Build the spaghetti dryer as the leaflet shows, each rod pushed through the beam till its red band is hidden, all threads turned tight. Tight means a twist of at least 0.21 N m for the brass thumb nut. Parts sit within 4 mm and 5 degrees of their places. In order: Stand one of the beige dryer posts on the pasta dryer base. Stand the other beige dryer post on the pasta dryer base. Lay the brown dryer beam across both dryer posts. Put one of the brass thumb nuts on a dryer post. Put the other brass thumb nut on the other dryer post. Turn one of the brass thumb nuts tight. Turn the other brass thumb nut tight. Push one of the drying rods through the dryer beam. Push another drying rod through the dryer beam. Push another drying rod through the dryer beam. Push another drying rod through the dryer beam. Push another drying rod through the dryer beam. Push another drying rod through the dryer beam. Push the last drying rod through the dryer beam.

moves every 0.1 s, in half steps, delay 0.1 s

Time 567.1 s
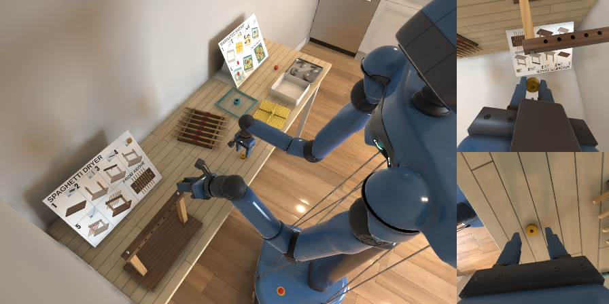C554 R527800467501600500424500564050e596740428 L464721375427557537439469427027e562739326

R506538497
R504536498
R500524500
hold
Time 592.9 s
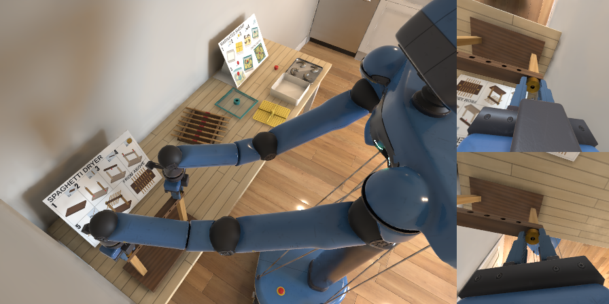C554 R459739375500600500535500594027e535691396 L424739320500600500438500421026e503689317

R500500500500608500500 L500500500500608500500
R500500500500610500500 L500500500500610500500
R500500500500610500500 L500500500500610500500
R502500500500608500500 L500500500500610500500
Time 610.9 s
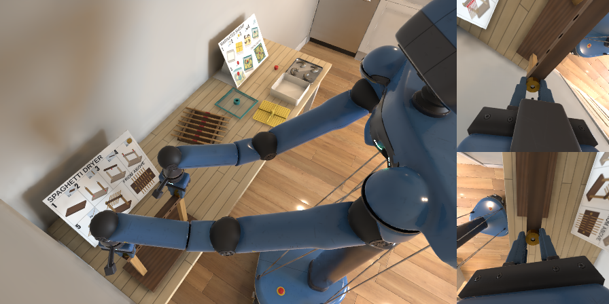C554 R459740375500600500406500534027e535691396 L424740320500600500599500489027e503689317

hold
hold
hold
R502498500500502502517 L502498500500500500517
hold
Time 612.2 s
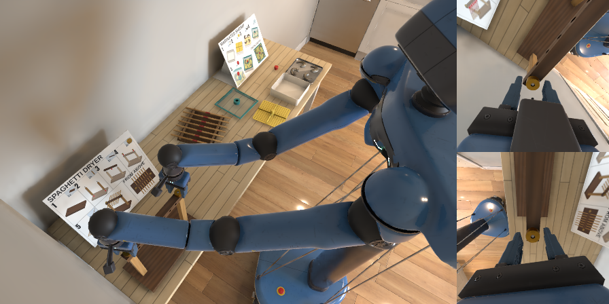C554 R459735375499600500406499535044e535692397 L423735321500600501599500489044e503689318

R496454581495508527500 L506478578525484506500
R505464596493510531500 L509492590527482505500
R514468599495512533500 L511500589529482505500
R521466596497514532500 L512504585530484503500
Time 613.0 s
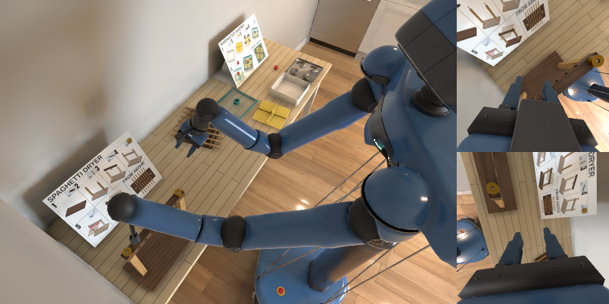C554 R464715413455589499424462553044e551717417 L429732356489591541599505516044e512704323

R532442585499520526500 L526486566532484503500
R532440583500520524500 L530482561531484505500
R534440583500522524500 L532478557529482507500
R534440583500522524500 L532476557529480509500
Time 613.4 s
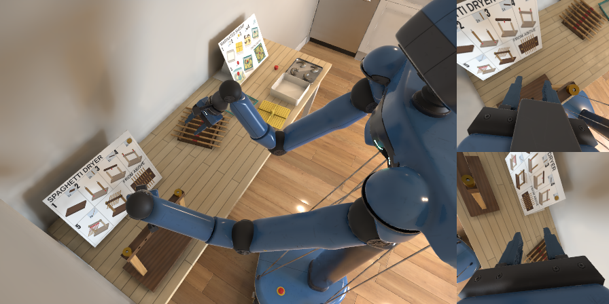C554 R472702432438578506442449563044e556721425 L435728371479579558595503530044e521714325

R536442585502520522500 L532476559527482511500
R537444587504520522500 L532476561525482510500
R539446587504520520500 L529478555523484508500
R538450585504520518500 L524482544519488506500
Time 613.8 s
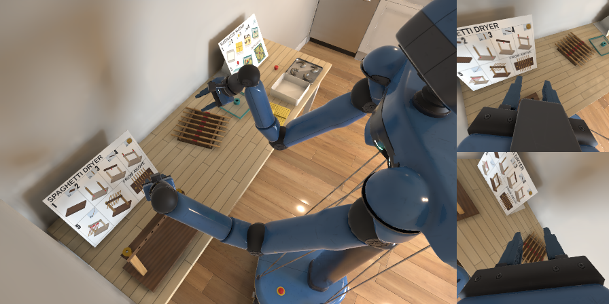C554 R480690451427566518462439570044e558722433 L442723384465564569590502544044e532724327

R535456573505518514500 L515488529512494503500
R528468558505514510500 L507496511506498501500
R518480536505508508500
hold
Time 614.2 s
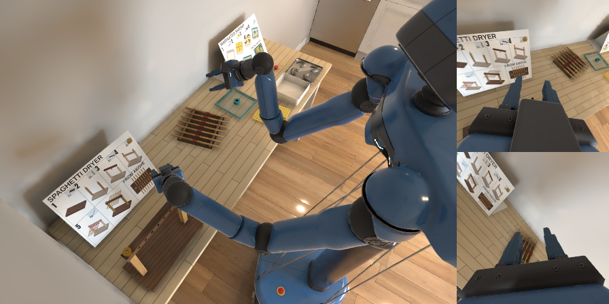C554 R487681466424558528477434572044e560721439 L445721389460557571588501548044e535726328

hold
R500498498
hold
B499499500
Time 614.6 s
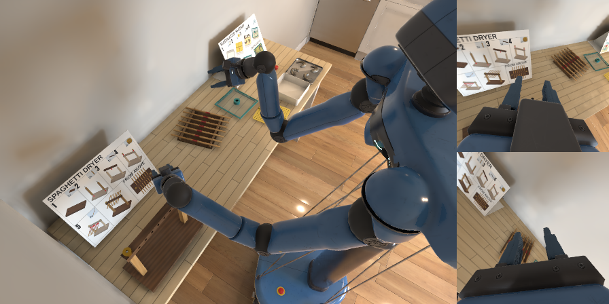C554 R487680466423557529478433571044e560721439 L444721388460557572588501548044e535726328

B498494500
B496487500
B494480500
B492475500
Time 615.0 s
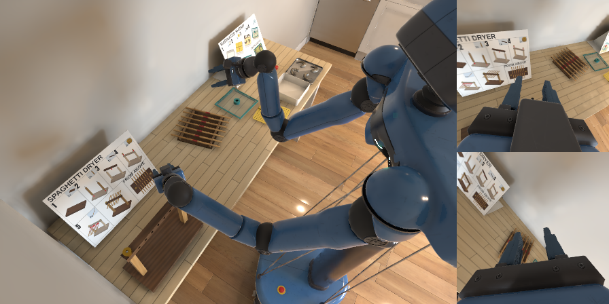C554 R490680470423557530478433571044e562721443 L447721392460557572588500548044e538726332

R507500509498500500500 B490469501
B489464501
B488459500
B486456500
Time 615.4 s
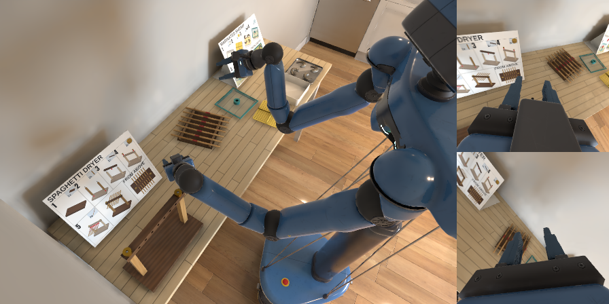C554 R499680484423557529478434571044e571721457 L456721407460557572588501548044e547726346

B485453501
B485451501
R502500502 B485449500
B484449500
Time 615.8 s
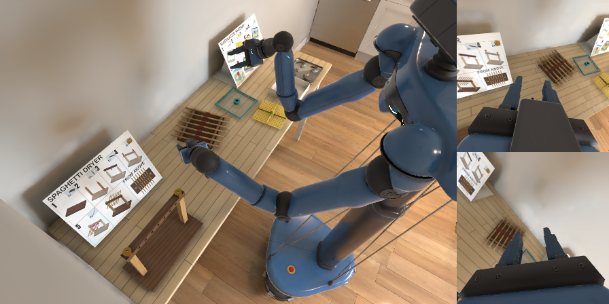C554 R509680501423557529477434571044e583721476 L467721423460557572588501548044e559726365

B484449501
B485450501
B486453500
B486456500
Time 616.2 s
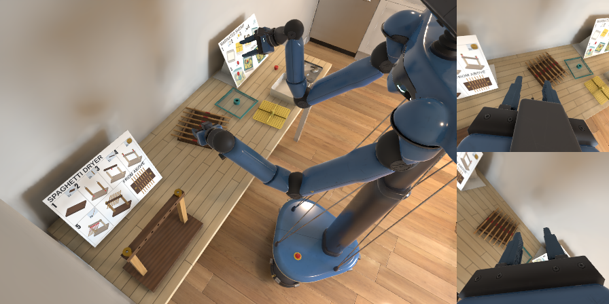C554 R523681523423557529477434572044e595721496 L481721445460557571587501548044e571726385

B487460501
B489464501
B491469500
B492475500
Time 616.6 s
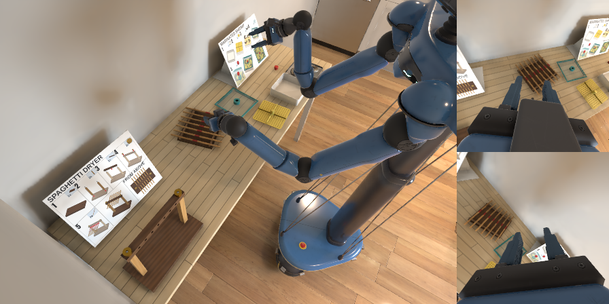C554 R532681538423557528477434571044e604721510 L490721460460557571587501549044e581726399

B494481500
B496487500
hold
hold
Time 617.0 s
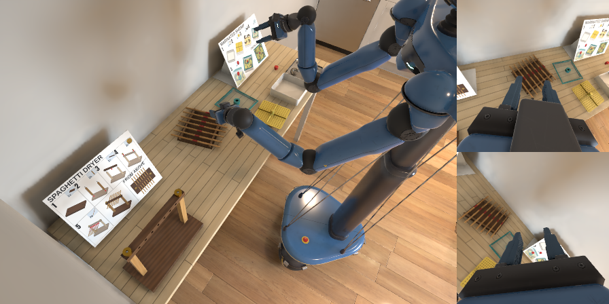C554 R535681543423557528477434572044e607721515 L493721465460558571587501549044e584726404

L497500494
hold
hold
hold
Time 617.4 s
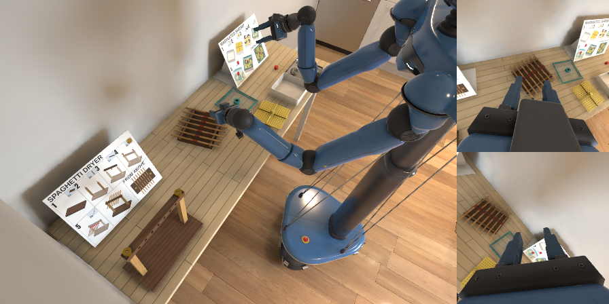C554 R535681542423557529477434571044e607721515 L492721464460557571587500549044e584726404

hold
hold
hold
hold
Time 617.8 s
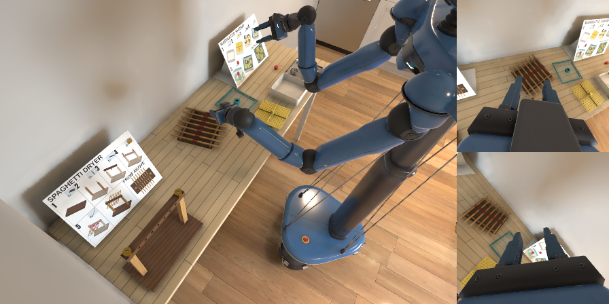C554 R535681543423557529477434571044e607721515 L493721465460557571587501549044e584726404

R500500498
R500506500e500508500 L500506500e500508500
R502518502e500518500 L502518502e500518500
R502528502e500528500 L502528502e500530500
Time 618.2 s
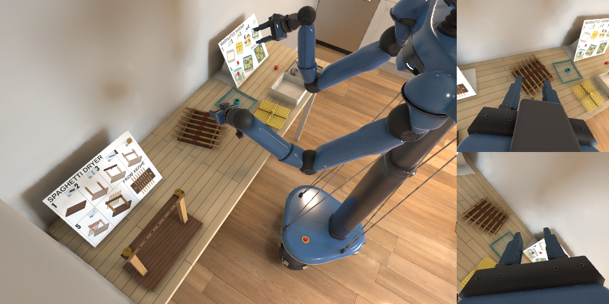C554 R535682542423557529477434571044e608723515 L493722464460557571587501549044e584728404

R500536500e500536500 L500536500e500536500
R500546498e504544498 L500546498e502542500
R500550498e508548497 L500552498e504544500
R500544500e504544500 L500546500e502542500
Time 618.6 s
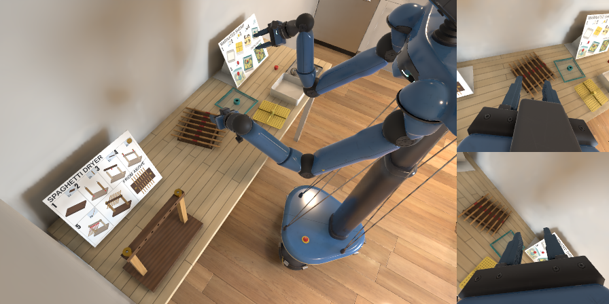C554 R535693542423557529477434571044e609733515 L493733464460557571587501549044e584737404

R500538500e500540500 L500538500e500540500
R502538500e500540500 L502536500e500540500
R502540500e500540500 L502540500e500540500
R500538500e498540500 L500538500e500540500
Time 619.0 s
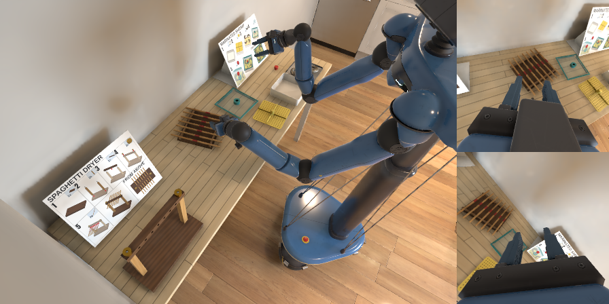C554 R535702542423557529477434571044e609742515 L493742464460557571587501549044e585746404

R500538500e498540500 L500538500e500540500
R500540500e500540500 L500540500e500540500
R500538500e500540500 L500540500e500540500
R500538500e500540500 L500538500e500540500
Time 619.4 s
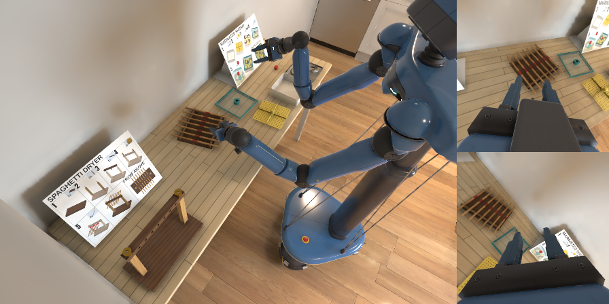C554 R535711542423557529477434571044e609751515 L493751464460557571587501549044e584755404

R502540500e500540500 L502538500e500540500
R502540500e500540500 L502538500e500540500
R500540500e500540500 L500540500e500540500
R500538500e500540500 L500540500e500540500
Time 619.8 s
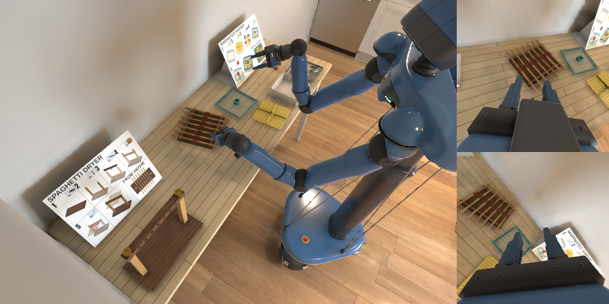C554 R535718542423557529477434571044e609760515 L493759464460557571587501549044e585764404

R500538500e500540500 L500538500e500540500
R500538500e500540500 L500538500e500540500
R502536500e498538500 L500536500e498540500
R502528500e492532503 L502528500e496538500
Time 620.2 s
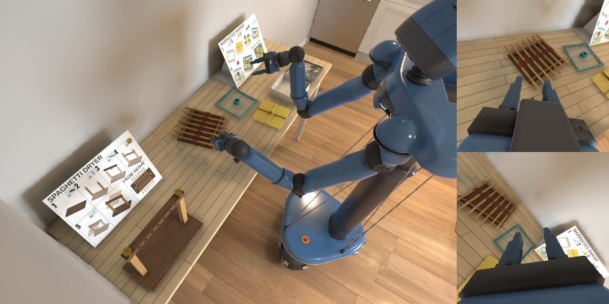C554 R535728542423557529477434571044e609768515 L493769464460557571587501549044e584772404

R500518500e490522503 L502518500e496528500
R500508500 L500508500
hold
hold
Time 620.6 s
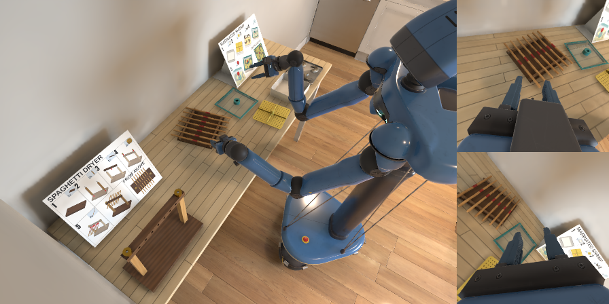C554 R535731542423557529477434571044e607771515 L492771464460557571587501549044e584776404

hold
hold
L495514515500492498500
L491530529500482496482
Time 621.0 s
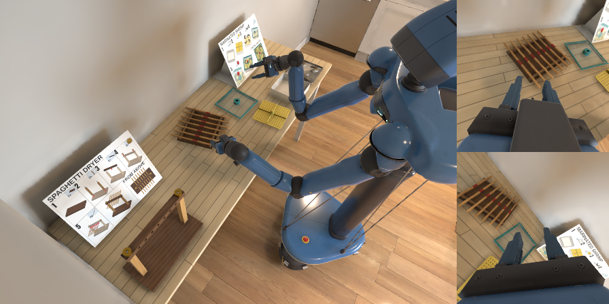C554 R535731542423557529477434571044e607771515 L492771465459557571587501549044e584776405

L490538539498472496500
L490542543497468494500
L492538539497466494500
L493532531495464494500
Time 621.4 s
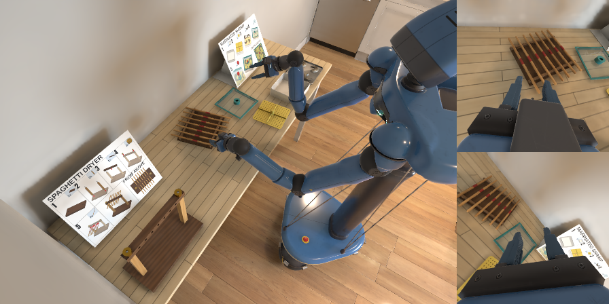C554 R535731542423557529477434571044e607771515 L490780473448560560575498566030e588777411

L496526524493464493500
L498522518493466493500
L499520514495466494500
L501518512496464496500
